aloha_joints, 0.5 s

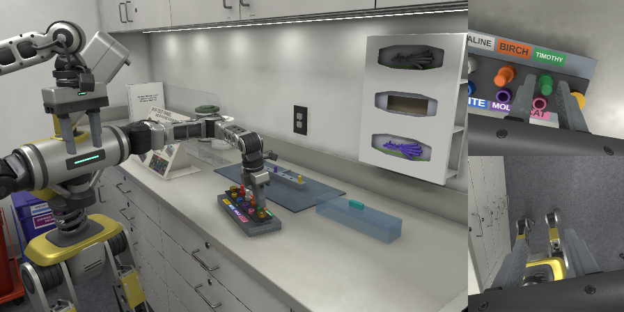R joints 151 27 -114 84 141 -105 51, 369 -135 406, 0 0 -100, 0 -100 0, 47. L joints 81 77 -81 106 80 -91 91, 414 411 80, 8 13 -99, 88 -47 0, 26. Torso joints 447. Base. Camera 1080 -510 610, -61 73 -31, 77 63 -4
[1.416, 1.338, -1.408, 1.850, 1.388, -1.591, 1.585, 0.24, 2.640, 0.474, -1.991, 1.458, 2.469, -1.830, 0.898, 0.42, 0.447, 0.000, 0.000, 0.000]

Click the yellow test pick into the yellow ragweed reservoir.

[1.433, 1.337, -1.393, 1.847, 1.401, -1.621, 1.577, 0.24, 2.640, 0.474, -1.991, 1.458, 2.469, -1.830, 0.898, 0.42, 0.447, 0.000, 0.000, 0.000]
